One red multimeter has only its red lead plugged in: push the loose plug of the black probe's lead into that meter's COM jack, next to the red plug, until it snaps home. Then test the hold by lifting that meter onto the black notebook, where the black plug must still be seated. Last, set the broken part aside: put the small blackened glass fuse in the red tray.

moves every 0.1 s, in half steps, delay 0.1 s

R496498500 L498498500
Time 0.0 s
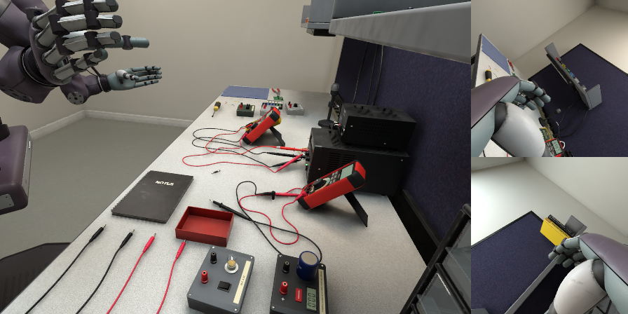C528 R463507345598484511506470405114t515476637i521609641m504609641r487610636l472611618e353463334 L421547488594488469469506405114t515524637i521391641m504391641r487390636l472389618e346477445

Rm500498500
Ri498500500m500476498r500488501l500497502
Ri496500500m501443479r501451491l498472508
Ri495500500m502434452r502429464l501433494
Ri496500500m502455446r504440438l505425460
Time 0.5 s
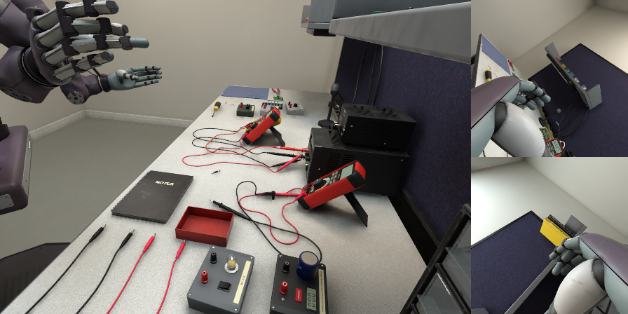C528 R463507345598484511506470405097t515476637i518609641m505566629r488576633l471593625e353463334 L422547488594488469469506405114t515524637i521391641m504391641r487390636l472389618e346477445

Rm502482463r503471451l507454439
Rr502494476l504487456
Rm500499495r500499492l502502480
Rt500501500i500499500r500501494l501502494
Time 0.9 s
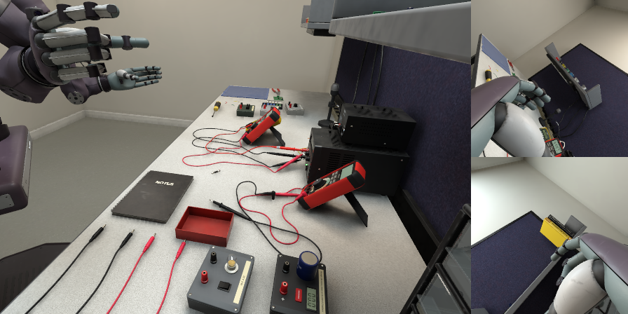C528 R463507345598484511506470405082t515475637i515609641m507535582r492531576l477530567e353463334 L422547488594488469469506405114t515524637i521391641m504391641r487390636l472389618e346477445

R502500502496498500500t500511502i500488500r500501495
R509506505490494501500t500513502i500488500
R517514510480486502500t500515502i500488500
R524522515472480505500i500488500
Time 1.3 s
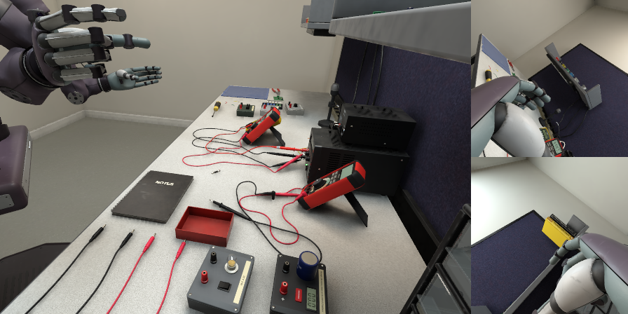C528 R465507346598485513508467406066t515485639i515598641m506535580r491532570l478532563e354463335 L422547488594488469469506405114t515524637i521391641m504391641r487390636l472389618e346477445

R531528520467476506500i500488499
R535532522463474507500i500488494
R537534524461472507500t500504497i500488486
R537532522461472509500t500508496i500488484
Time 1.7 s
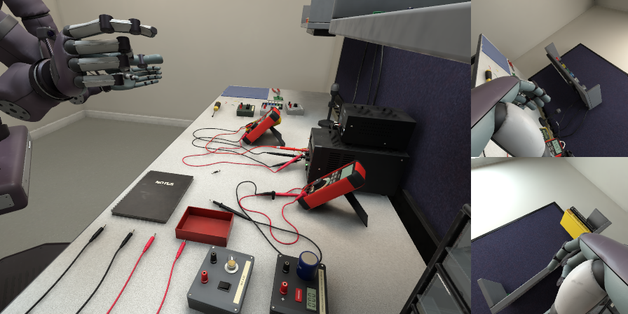C528 R470512350595492529521450416051t515493640i515582637m506535580r491532570l478532563e359463336 L422547488594488469469506405114t515524637i521391641m504391641r487390636l472389618e346477445

R537532524461472509500t500512490i500489489
R537530524461472509500t500511485i500489495
R537532526461472507500t499510486i500490499
R537532526461472507500t500512491i501490500
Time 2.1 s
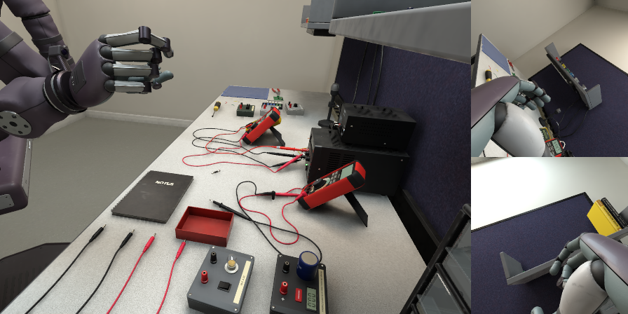C528 R477519355590505544537434434029t516507627i515567623m506535580r491532570l478532563e364464336 L422547488594488469469506405114t515524637i521391641m504391641r487390636l472389618e346477445

R537530526461472507500t500511496i501495500
R537530526461472509500t501512499i501496500
R539530525461472509500t500504500i500499499
R539530525459472509500t500502499i501492496m500500498r500500498l500500498
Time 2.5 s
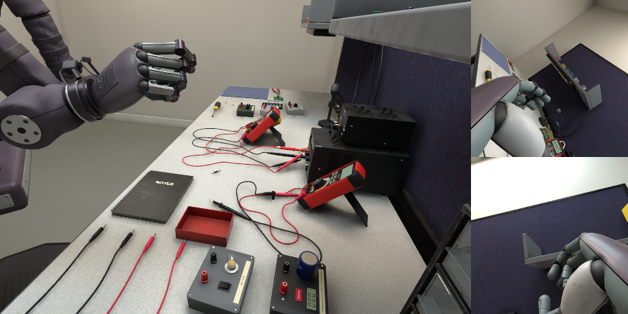C528 R483525360581521555549424457011t516521621i516560623m506535580r491532570l478532563e369465336 L422547488594488469469506405114t515524637i521391641m504391641r487390636l472389618e346477445

R540530527459472507500t500499500i500499500m501500500r499500500l500499500
R540528527461472507500t501503500m500500501r499500500
R540528527461472507500t500504501r500500501l500500501
R540530527461472509500t500508498i501492496m500500499r501500498l500501498
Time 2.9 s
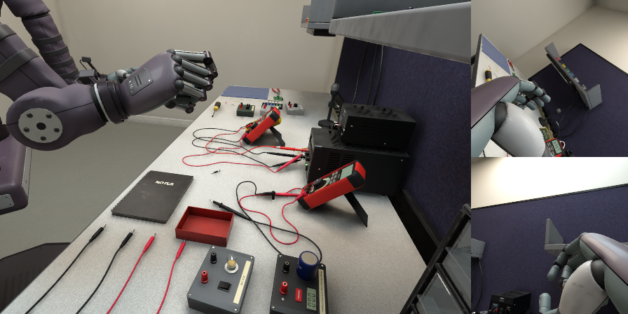C528 R490531365570537561557419484009t516523621i516558622m507535580r491532570l478531563e374467336 L422547488594488469469506405114t515524637i521391641m504391641r487390636l472389618e346477445

R540530529461472509500t500501500i500499500m500501500r501500500l500501500
R540530529461472507500i499501501
R540528531461472507500t500498501i499504502m500500501
R540528531459474507500
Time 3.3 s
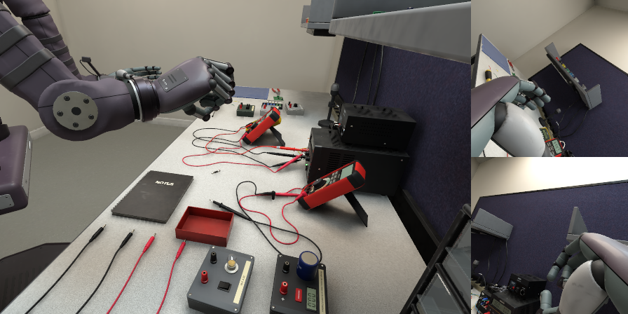C528 R497538369558555561561422512006t516525621i516557623m507535580r492532570l478532563e380469336 L422547488594488469469506405114t515524637i521391641m504391641r487390636l472389618e346477445

R540528531459474507500
R540528531461474507500
R540530531461472507500
R540530533461472509500
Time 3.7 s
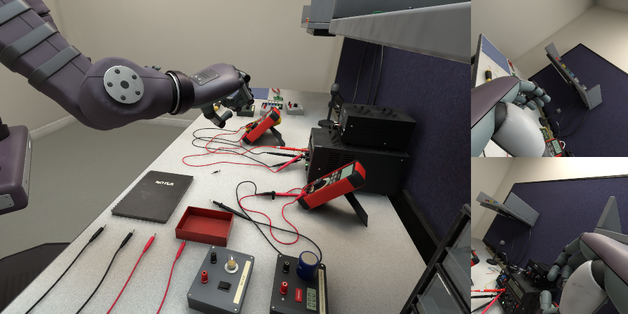C528 R503544374546570554561431539006t516526622i516558623m507535580r492532570l478532563e386472337 L422547488594488469469506405114t515524637i521391641m504391641r487390636l472389618e346477445

R540530533461472509500
R540530533461472507500
R540532533461472507500
R538532533461472507500
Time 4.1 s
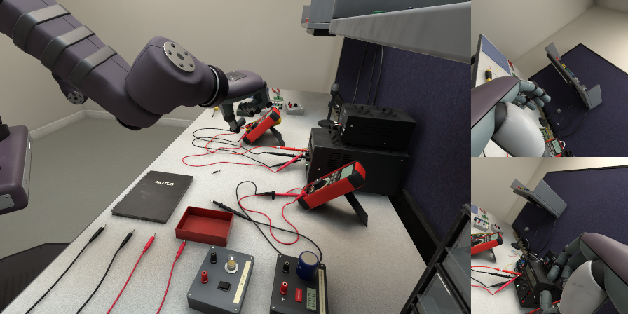C528 R511551380532585542554447565006t516526622i516558623m507535580r492532570l478532563e397478339 L422547488594488469469506405114t515524637i521391641m504391641r487390636l472389618e346477445

R539532535461472507500
R539532535461472507500
R539532535459472507500
R539534535459474507500
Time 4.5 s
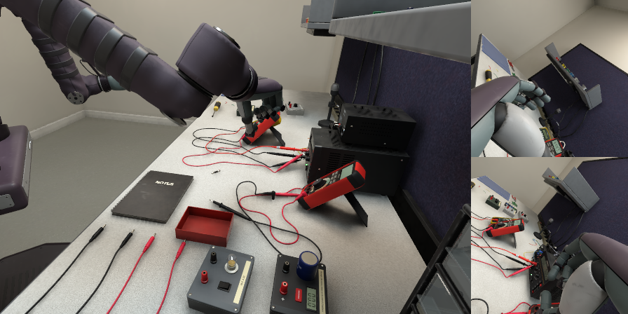C528 R516556384524593528545464581006t516526622i516558623m507535580r492532570l478532563e405484343 L422547488594488469469506405114t515524637i521391641m504391641r487390636l472389618e346477445

R539538535461474507500
R539546537461472507500
R536560534465474506500
R530576529470480506500
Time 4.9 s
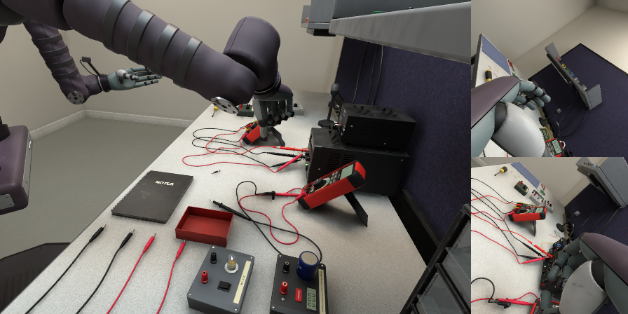C528 R523564389517598509533486593006t516526622i516558623m507535580r492532570l478532563e416494352 L422547488594488469469506405114t515524637i521391641m504391641r487390636l472389618e346477445

R521586520478486503500
R513592510486492502500
R507584505
R504568501
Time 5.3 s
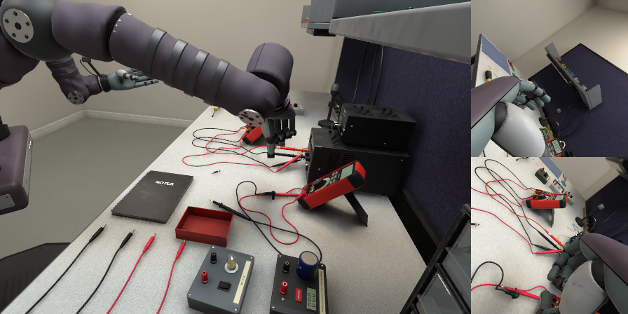C528 R527578391514599498525498597006t516526622i516558623m507535580r492532570l478532563e425507359 L422547488594488469469506405114t515524637i521391641m504391641r487390636l472389618e346477445

R500542502
R498520502
hold
hold
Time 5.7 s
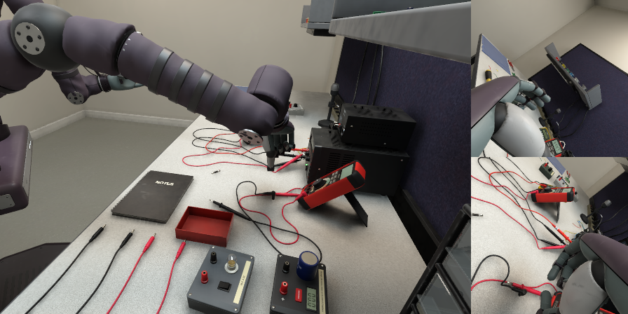C528 R527586392514599498525499597006t516526622i516558623m507535580r492532570l478532563e427511360 L422547488594488469469506405114t515524637i521391641m504391641r487390636l472389618e346477445

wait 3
R496496500
R494494501
hold
hold
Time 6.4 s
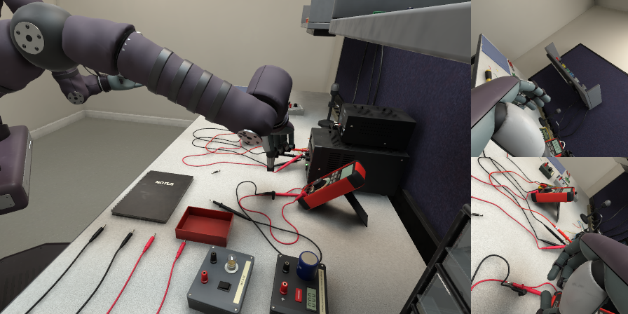C528 R527586392514599498525499597006t516526622i516558623m507535580r492532570l478532563e426511360 L422547488594488469469506405114t515524637i521391641m504391641r487390636l472389618e346477445

hold
hold
R502516502
R507538505e514534498
R511560511e518550500
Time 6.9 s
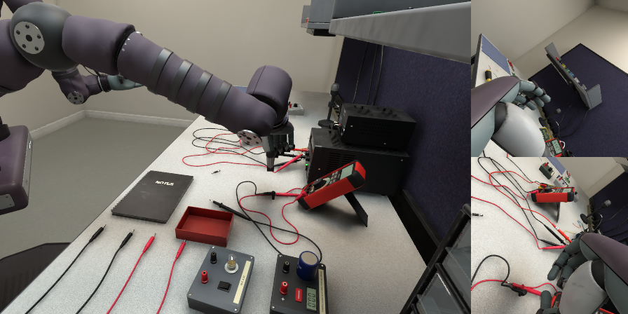C528 R528587392514599498525499597006t516526622i516558623m507535580r492532570l478532563e426511360 L421547488594488469469506405114t515524637i521391641m504391641r487390636l472389618e346477445

R514570512500502500500
R514574512
R514572512
R509560511502502500500
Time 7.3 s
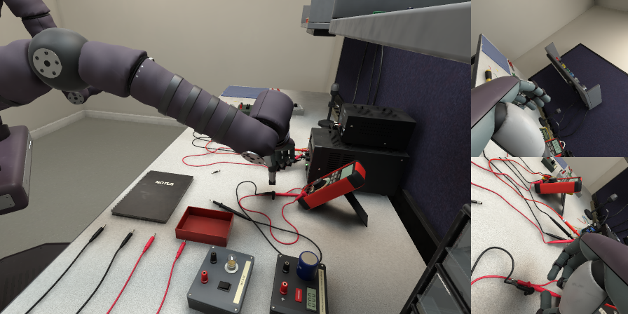C528 R530599394513599498526499597006t516526622i516558623m507535580r492532570l478532563e430519360 L422547488594488469469506405114t515524637i521391641m504391641r487390636l472389618e346477445

R505546505
R502534502
R500528500
R500526500
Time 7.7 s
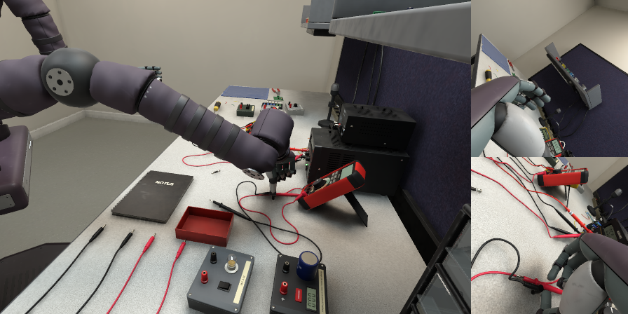C528 R532607394513599498526498596006t516526622i516558623m507535580r492532570l478532563e432526361 L422547488594488469469506405114t515524637i521391641m504391641r487390636l472389618e346477445

R500522500
hold
hold
hold
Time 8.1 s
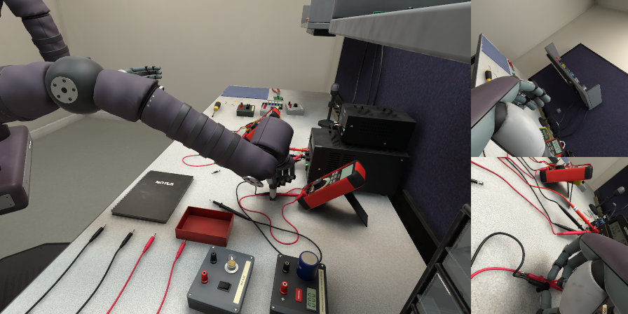C528 R532610394513599499526498596006t516526622i516558623m507535580r492532570l478532563e432529361 L422547488594488469469506405114t515524637i521391641m504391641r487390636l472389618e346477445

hold
Rt501505500i501495500
hold
Ri501495500
Ri500495500
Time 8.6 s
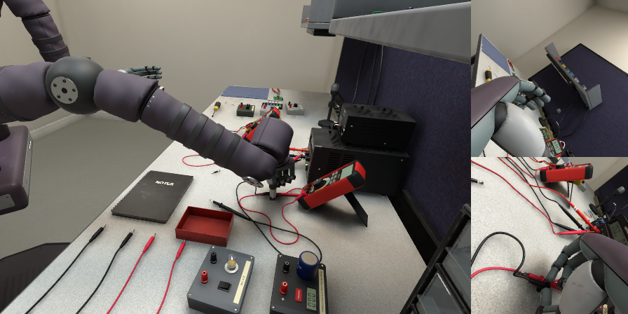C528 R532611394514599499526498596000t517530622i517554623m507535580r492532570l478532563e432529361 L422547488594488469469506405114t515524637i521391641m504391641r487390636l472389618e346477445

Rt500500499i500496498
Rt500509496i502489493m500500497r500500497l500500497
Rt502518491i504483487m500500496r500500496
Rt502520490i504482487m500500496l500500497
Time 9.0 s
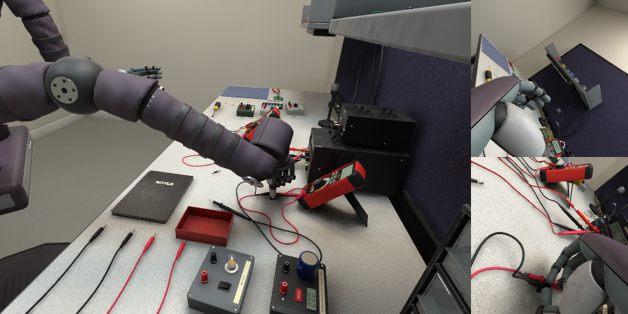C528 R532611394514599499526498596000t517530621i517552622m507535578r492532568l478532561e432529361 L422547488594488469469506405114t515524637i521391641m504391641r487390636l472389618e346477445

Rt502522490i504479487m500500496r500500496l500500497
Rm500500496
Ri504479486m500500496r500501497l500501497
Rm500500496r500501497l500501497
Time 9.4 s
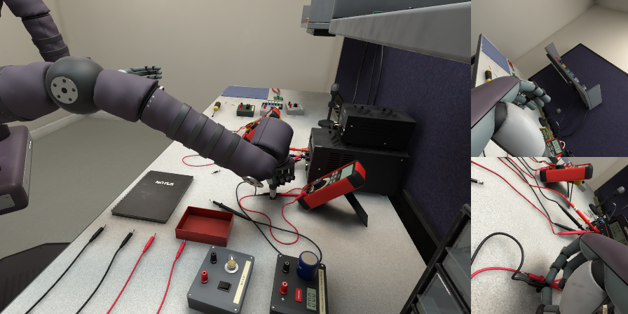C528 R532610394514599499526498596000t516530622i518552623m507535572r492532564l478532558e432529361 L422547488594488469469506405114t515524637i521391641m504391641r487390636l472389618e346477445

hold
Rt503522489m500501497r499501497l500501497
hold
R496484500500502498500m500501498r500501498l499501498
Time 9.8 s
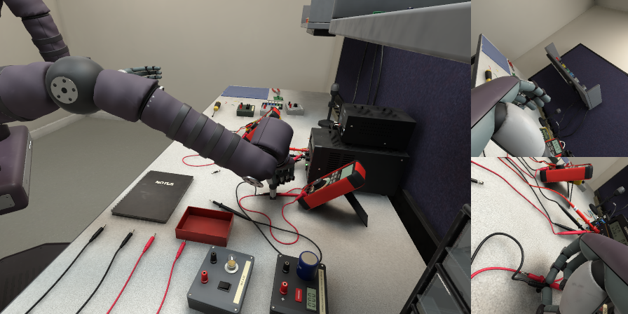C528 R532611394514599499526498596000t516530622i517552623m507535568r491534560l478534554e432529361 L422547488594488469469506405114t515524637i521391641m504391641r487390636l472389618e346477445

R496466500501506496500m500501498r500502498l499501499
R498446500503510492500
R498436500504514487500
R502442500508522481500e473420475
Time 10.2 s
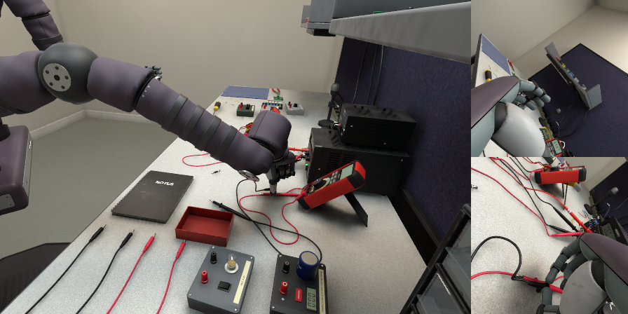C528 R532605394516599499530496595000t516530622i517552623m507536566r491536558l477535553e431524361 L422547488594488469469506405114t515524637i521391641m504391641r487390636l472389618e346477445

R504456500511528476500e471426463
R506470499513534474500e472438451
R508480499513536472500e476456438
R506486499509532477500e482476438
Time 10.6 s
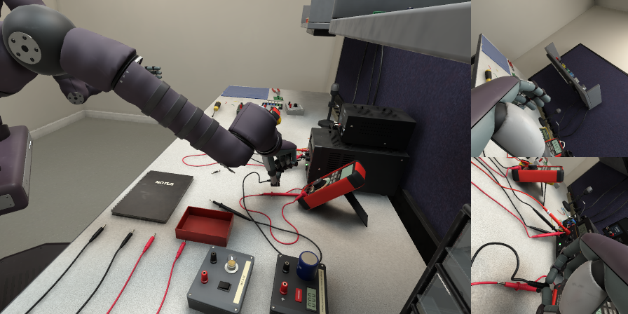C528 R534598394529596502544485589000t516530622i517552623m507536566r491536558l477535553e427512355 L422547488594488469469506405114t515524637i521391641m504391641r487390636l472389618e346477445

R502492498506524483500e487490447
R504490498504516487500e491498463
R504490498502514488500e497502472
R498498502503510492500e497498490
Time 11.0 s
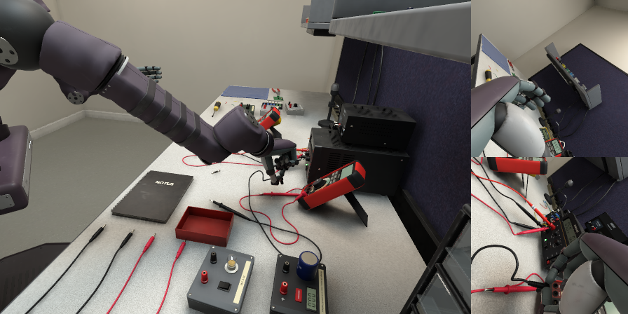C528 R536597394539592502553476581000t516530622i517552623m507536566r491536558l477535553e424508346 L422547488594488469469506405114t515524637i521391641m504391641r487390636l472389618e346477445

R491506505501510496500
R492504503503510494500
R500494502504518487500
R508488499508524481500
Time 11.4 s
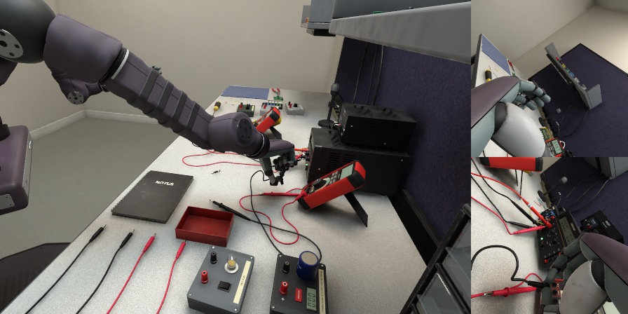C528 R536597395543590501557472577000t516530622i517552623m507536566r491536558l477535553e423506349 L422547488594488469469506405114t515524637i521391641m504391641r487390636l472389618e346477445

R510486499509530477500
R512484497511536472500
R514486496510538470500
R514484498510540470500
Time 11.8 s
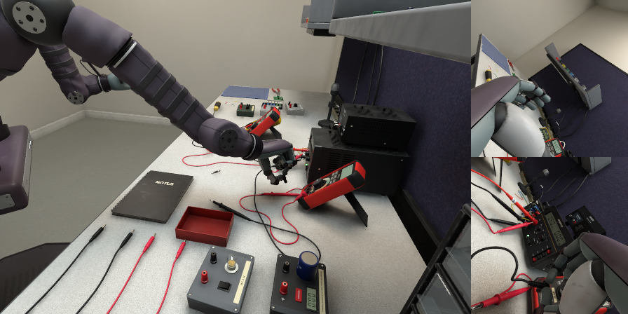C528 R538596394553585499565460565000t516530622i517552623m507536566r491536558l477535553e422502366 L422547488594488469469506405114t515524637i521391641m504391641r487390636l472389618e346477445

R514486498510540470500
R514486500510540470500
R516494498510538470500
R522504497511534472500
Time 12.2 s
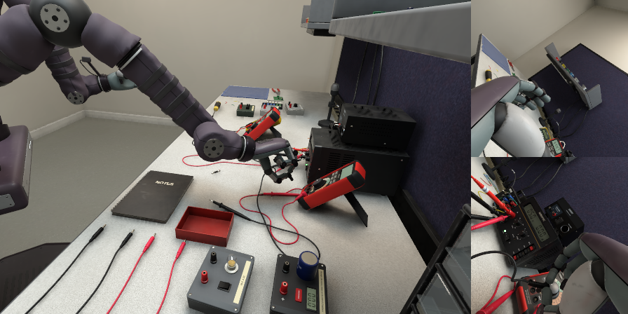C528 R542594394565575491569445547000t516530622i517552623m507536566r491536558l477535553e420504382 L422547488594488469469506405114t515524637i521391641m504391641r487390636l472389618e346477445

R527516493509528477500
R531526488508522483500
R529530486504516487500
R527528487503512492500
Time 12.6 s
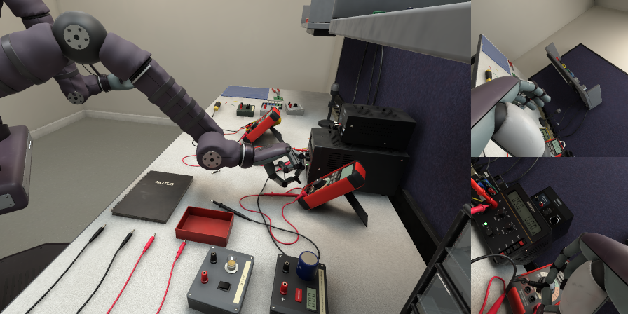C528 R547596392572567484568435533000t516530622i517552623m507536566r491536558l477535553e422512390 L422547488594488469469506405114t515524637i521391641m504391641r487390636l472389618e346477445

R519520490501508494500
hold
R502502498
hold
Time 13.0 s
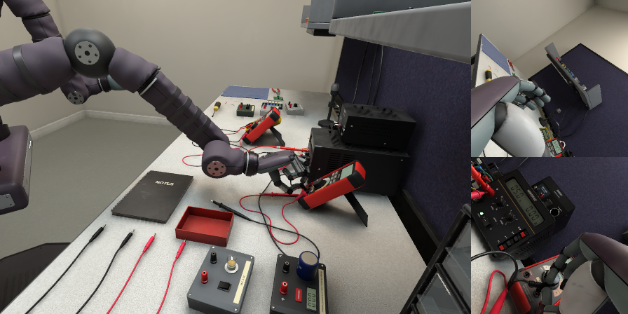C528 R550600390573565481568433530000t516530622i517552623m507536566r491536558l477535553e424520391 L422547488594488469469506405114t515524637i521391641m504391641r487390636l472389618e346477445

hold
R500502498
R503504496502500498500
R505506495
R503504496
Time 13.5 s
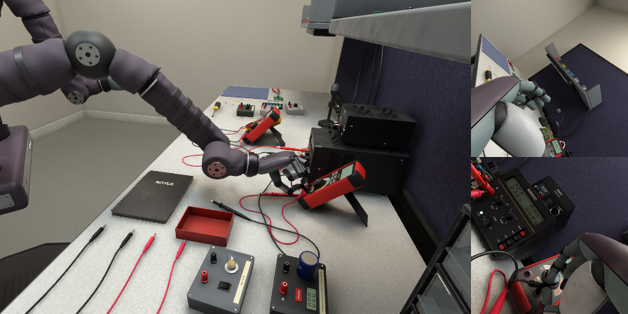C528 R551600390574565481567432529000t516530622i517552623m507536566r491536558l477535553e425520391 L422547488594488469469506405114t515524637i521391641m504391641r487390636l472389618e346477445

R501502496t504522488i504479486m500501499l500501499
hold
R501500494
hold
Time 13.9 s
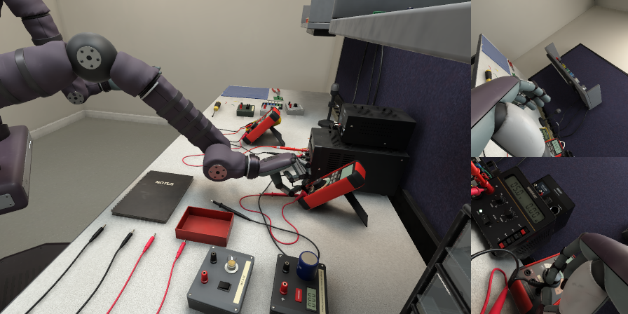C528 R551601390574565482567431529000t517530622i517552623m507537565r491536558l477536552e425522391 L421547488594488469469506405114t515524637i521391641m504391641r487390636l472389618e346477445

R499502494
R499502494500502500500
R501502496494508501500
R502502500488514501500
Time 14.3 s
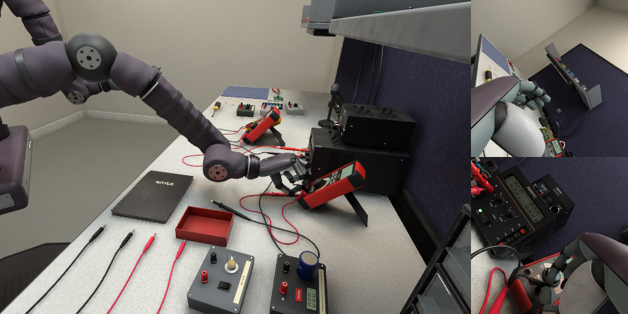C528 R551601389574564482567431529000t518530621i517552623m507537565r491536558l477536552e425522391 L421547488594488469469506405114t515524637i521391641m504391641r487390636l472389618e346477445

R505504505482518502500
R505504505482518502500
R503504506486514502500
R502504502
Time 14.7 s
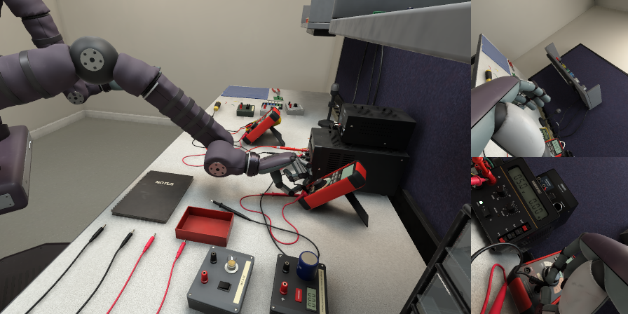C528 R551601389572563471569434528000t518531621i517552623m507537565r491536558l477536552e424524395 L421547488594488469469506405114t515524637i521391641m504391641r487390636l472389618e346477445

hold
hold
hold
hold
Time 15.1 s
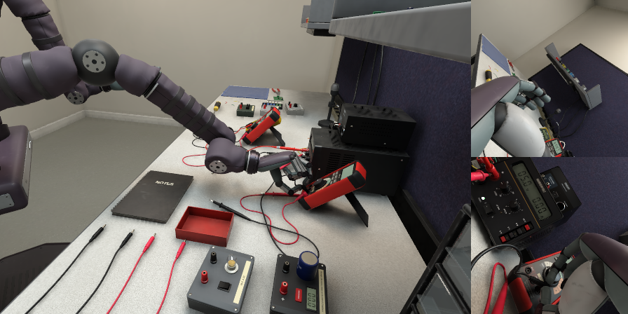C528 R552601390571562466571435528000t518531621i517552623m507537565r491536558l477536552e424525396 L421547488594488469469506405114t515524637i521391641m504391641r487390636l472389618e346477445

R497500494506494501500
R495496495512488500500
R493494493516482500500
R492494497518482500500
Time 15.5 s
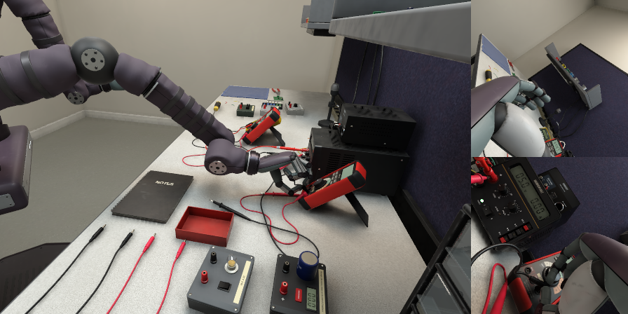C528 R551601389572564473569434529000t518531621i517552623m507537565r491536558l477536552e424523394 L422547488594488469469506405114t515524637i521391641m504391641r487390636l472389618e346477445

R494494499514486500500
hold
hold
hold
